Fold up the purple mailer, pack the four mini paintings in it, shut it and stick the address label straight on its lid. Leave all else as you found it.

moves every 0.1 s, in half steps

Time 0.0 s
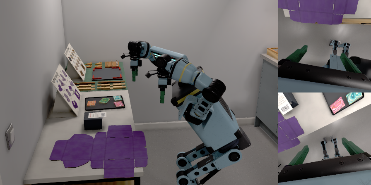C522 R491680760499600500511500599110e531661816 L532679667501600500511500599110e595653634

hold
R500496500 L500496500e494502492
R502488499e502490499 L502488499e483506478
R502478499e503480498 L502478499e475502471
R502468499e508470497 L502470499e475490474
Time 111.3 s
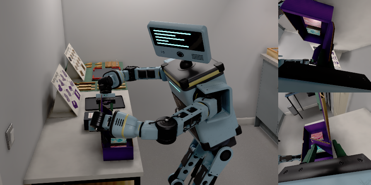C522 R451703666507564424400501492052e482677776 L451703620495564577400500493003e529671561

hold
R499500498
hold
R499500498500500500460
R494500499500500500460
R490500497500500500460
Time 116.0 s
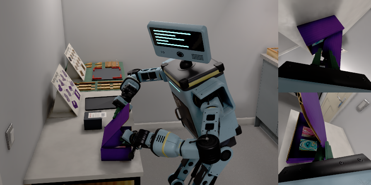C522 R464709666461547421428431495006e491686787 L479715615453548574426433496022e573680539

R516526501501500524500 L530402467498504497500
R514522502501500524500 L535398503497506492500
R508516504 L528406542495508494500
R502508503501500502500 L512424571496506495500e460472504
R500506503502500499500 L495454595
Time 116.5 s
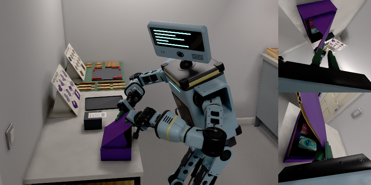C522 R466713666454539420440420495006e494693787 L486689619458552574423436502022e574670537

L482480610
L475490618
L475490608
L485494565e441490525
L494498522
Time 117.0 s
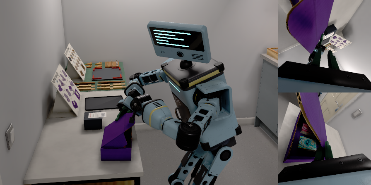C522 R466713666454539420440420495006e494693787 L481686645459553574423436502022e550669545

hold
hold
hold
hold
R500506500501502502500 L506514521500504500530
L511528540500508500500
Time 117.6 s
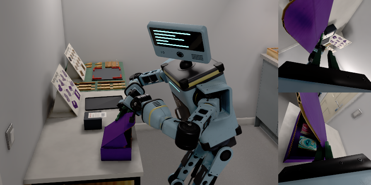C522 R467713666454539420441419495006e494694787 L482686648459553575423436503023e549669545

R500506500 L516536531
L517540509
L514546499
R498504501500500500500 L506552498
L494552499499500498500
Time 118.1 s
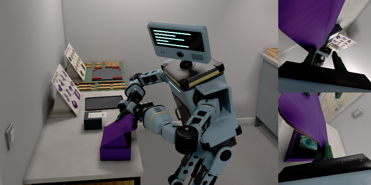C522 R467714666453539421442419494006e494694787 L486697652461552576423436504051e549675546

L483554498
L480552498e495518506
L476548496e493516508
L468542497e489516511
R508496497496496498500 L462532497e483514514
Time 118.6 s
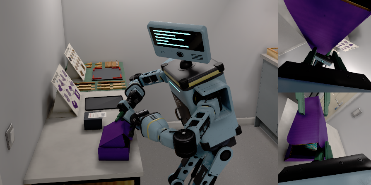C522 R466714666452539422442418495006e495694787 L481709652462553576423437505052e548680548

R512506496497496510500 L475530497e489512509
R516516498498496524500 L496534498
R519520498499498528500 L506526498
R516520498500498526500 L515520496
R512514499499498516500 L529508482
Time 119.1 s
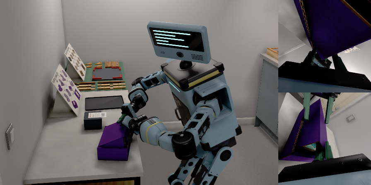C522 R468717666445528421460409496006e499703787 L480716651462553576423437505052e548683548

L539498469
L527496476
R502504499 L509500493
L500500500
hold
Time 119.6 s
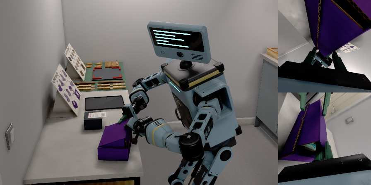C522 R469718666445526421462408496006e500704787 L486716647461553576423436505052e555682545

hold
hold
R500500500500500500500
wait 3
R500500500500500500510 L494502495500510500500
R500498503 L490502490500520500500
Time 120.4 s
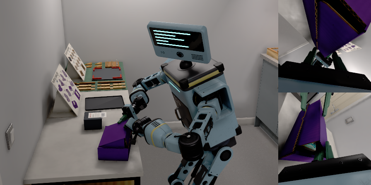C522 R469718666445526421462408496008e500704787 L485716647464553577423437507052e554682545

R496494528 L492500493500514500500
R495486555500498500500
R496480566
R495480562
R498488537
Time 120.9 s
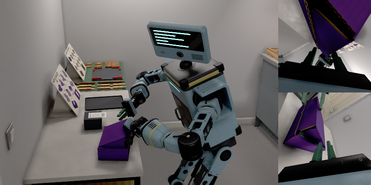C522 R468714679446526420462408496016e507695800 L484716646468553579424436512052e554682545

R499496511
hold
hold
hold
L500502500
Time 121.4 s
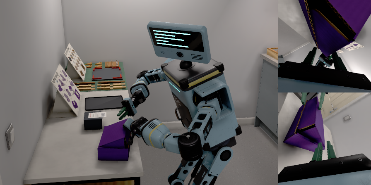C522 R468713681446526420462408496016e508693801 L484716646468553579424436512052e554682545

R496496505501502502514 L500504500
R475476540501504504500 L504516502500498500500
R453456577502506509500 L508530501500496500500
R453456600501508512500 L511542501
R464468607503510513500 L510546500
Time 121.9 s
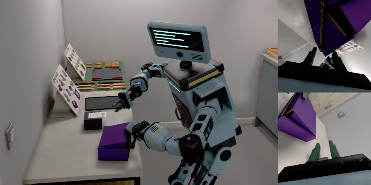C522 R459705698440523424468405496030e515682811 L486723646467552578424436510052e555684545

R474486596501510512500 L506538501
R477496581500508510500 L503526500
R478504573502506509500 L502522499
R479514567502506509500 L500520500
R478524563501506507500 L500518500e496500501
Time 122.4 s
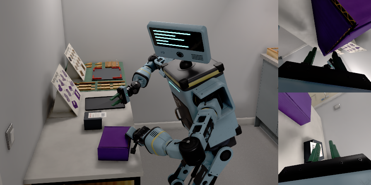C522 R453706720432518428477403497030e528667819 L487729646467552579424436510052e556688546

R478530560501506507500 L500516500e496498501
R481552553499506506500 L500512500e498502501
R485584539501504504500 Le501502502
R492582522 L500478500
R496542508 L500424500498500497500
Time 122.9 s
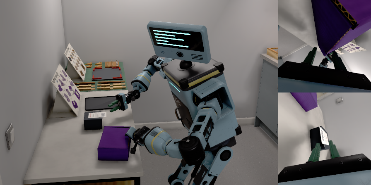C522 R449722730430516431481402497030e528670819 L487729646467552579424436510052e556687546

L488402491487510503500
L470434478469526509500
L453470468455536514500
L447488465451540515500
L448496462449542516500
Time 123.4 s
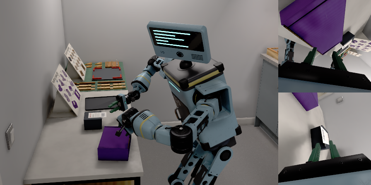C522 R449723731429516431481402497030e528671819 L476714638480575563440440552052e545675549

L448498462449542516500e438454538
L446498461448540515500
L445498459448540515500
L445498459449540516500
L442496459449540516500
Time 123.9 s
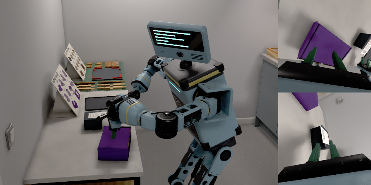C522 R449723731429516431481402497030e528671819 L463713628486594532473465590052e529664560

L441496457449542516500
L441496457449542516500e466462544
L454496467460530514500
L478496484481514508500
hold
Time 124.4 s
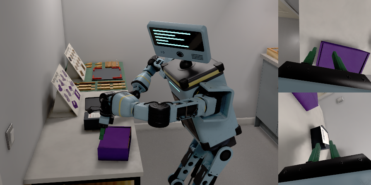C522 R449723731429516431481402497030e528671819 L450712619480598501505500600052e521656570

hold
hold
R474504477 L500502503500500500460
R453506456 L498500501500500500460
R459506461 L499502498500500500460
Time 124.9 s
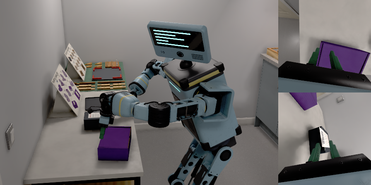C522 R443724724430515431481402498030e525677817 L450712619480598501505500600028e521656570

R476502478 L500500500500500500466
R494502492
hold
R500502500
hold
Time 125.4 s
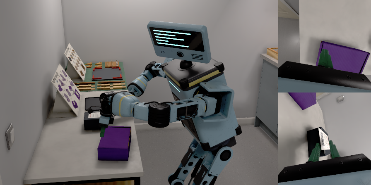C522 R441724723429516431481402497030e523681815 L450712619480598501505500600000e521656570

R500500500498500501500
hold
R500500500500500500470
hold
hold
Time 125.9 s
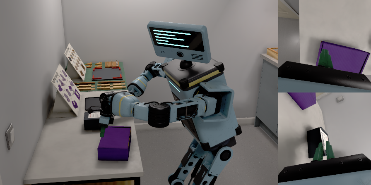C522 R441724723429515431481402498004e523681815 L450712619480598501505500600000e521656570

hold
hold
hold
hold
hold
R493446498499500506500
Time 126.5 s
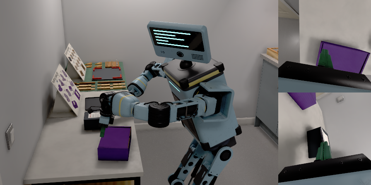C522 R441724723429515431481402498000e523681815 L450712619480598501505500600000e521656570

R490398490499500508500
R505410468498502507500
R524446446498504504500
R532466434500504503500
R543482418501506502500e460530475
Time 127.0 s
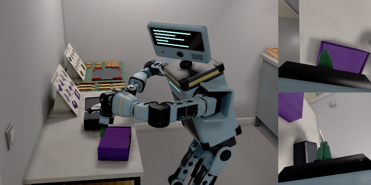C522 R445704710426511433486401499000e521678815 L450712619480598501505500600000e521656570

R552496401500506500500
R554500390500506500500
R551500387500508500500
R548500386500508500500e429588396
R550500388500508500500e437586380
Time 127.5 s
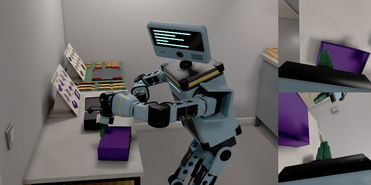C522 R460704680422511438486401500000e503698794 L450712619480598501505500600000e521657570

R561502396500508500500e455584373
R571506402500506500500e474582368
R567526410500506500500e495576377
R554544423500506500500e514566398
R530532454
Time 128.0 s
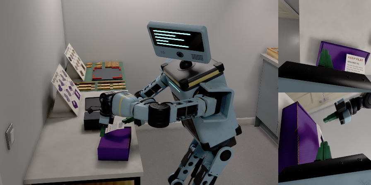C522 R476711655419512443486401500000e498719761 L450712619480598501505500600000e521656570

hold
hold
hold
R500500500
hold
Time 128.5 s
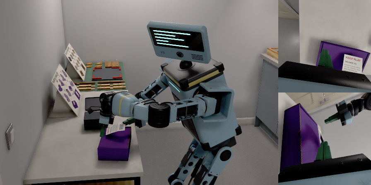C522 R476711655419511443486401500000e499721759 L450712619480598501505500600000e521657570

R500512500 L502502519
R500534500499500498500 L505508555
R500544500499500493500 L507512581
R498542501500500490500 L509512587500498500500
R497530500500500490500 L511512585e472498549
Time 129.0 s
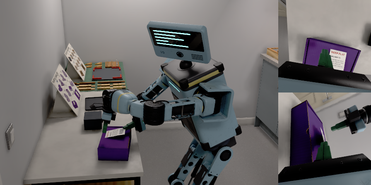C522 R476719655419515443482402501000e502723761 L451714634479598501504500600000e516658578

L511514585e473498554
R500502500 L508526572e478510547
L506550551e485526532
L505558529e492530516
L503546510
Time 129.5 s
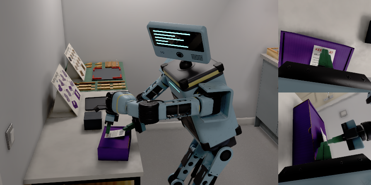C522 R476721655420517443479402501000e502724761 L454725651479598501504500600000e511662589

L500524503
L500512500
hold
hold
R500500500500500500513
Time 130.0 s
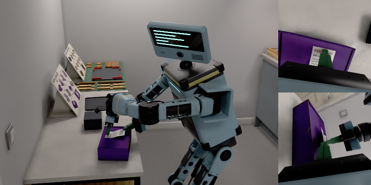C522 R476721655420517443479402501000e502723761 L454726651479598501504500600000e511663589

hold
hold
hold
R501498507
R506498541e504486540
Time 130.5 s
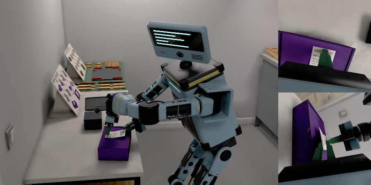C522 R476721656420516443479402501013e502723761 L454726651479598501504500600000e511663589

R509494577e510474578
R485478585e504456590 L499510498
R448466573e492438585
R428462564e489428577
R424462562 L500508500
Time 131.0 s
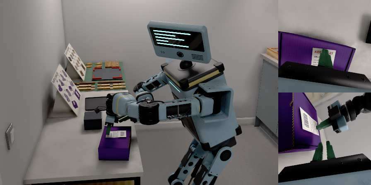C522 R466713677420517443479402501013e502710783 L454726651479598501504500600000e511663589

R429460565 L500498500
R434458569 L506490498
R442456573 L534486499
R452456572 L560492496
R473472544 L546510497
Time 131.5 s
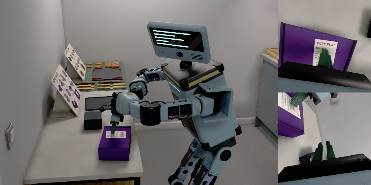C522 R450702696420516443480402501013e507690802 L462725651479598501504500600000e512662585

L519524498
R497502500 L503520500
hold
L500500500
L507490499e502486496
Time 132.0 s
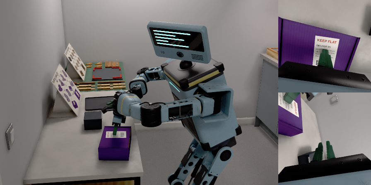C522 R450702696420517443479402501013e508688804 L464726651479598501504500600000e513663584

R500500500 L534486499
L559492497
L545510496
L519524498
L503520500
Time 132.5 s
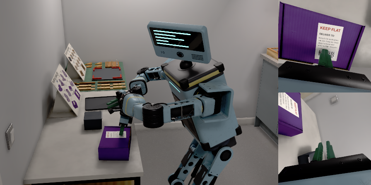C522 R450702696420516443480402501013e508688804 L473727650479598501504500600000e515662580

hold
hold
hold
R499500498500500500540 L499460496500500500540
R499500498500500500540 L498416481500500500540e512450483
R500496500500500500540 L494412444500500500540e530448457
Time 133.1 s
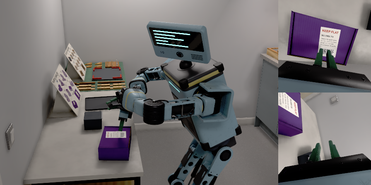C522 R450702696420516443479402501036e507688803 L472715647479598501504500600021e516657578

R501500502500500500531 L493442407502500499540e545472434
L491464388502500499532e557490423
L490472383e560494428
L490476383e561496435
R500500500 L490476383e560496443
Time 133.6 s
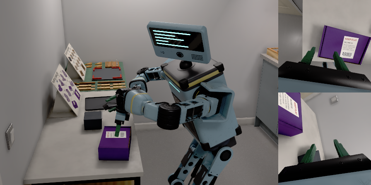C522 R450702696420517443479402501060e508688804 L470706616479598501504499600060e531653559

L490476383e559498449
L491476391498500501500e552498459
L497488434
L500494480
L498502501
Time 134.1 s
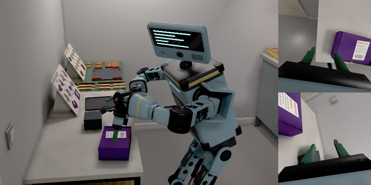C522 R450702696420516443480402501060e507688804 L469702597479598501504500600060e542653550

hold
hold
hold
hold
hold
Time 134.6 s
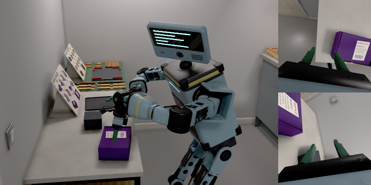C522 R450702696420516443479402501060e507688804 L469702597479598501504500600060e542653550

hold
hold
hold
hold
hold
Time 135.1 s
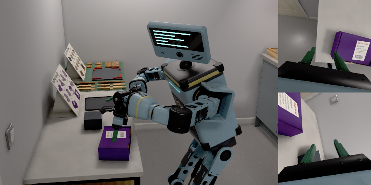C522 R450702696420516443479402501060e507688804 L469702597479598501504500600060e542653550

done
